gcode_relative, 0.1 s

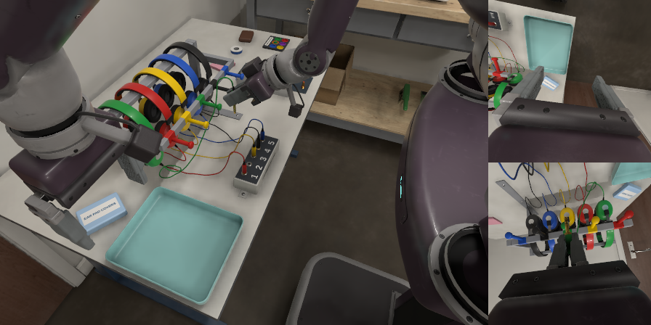R 515 -107 250, 76 2 -65, -3 100 0, 12. L 497 278 354, 0 0 -100, 0 100 0, 94. Base. Camera 254 390 673, 28 -59 -76, -91 -41 -1

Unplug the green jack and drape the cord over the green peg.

T1 G91 G1 X15.9 Y-8.4 Z3.4 A0.0 B0.0 C0.0 S0.0
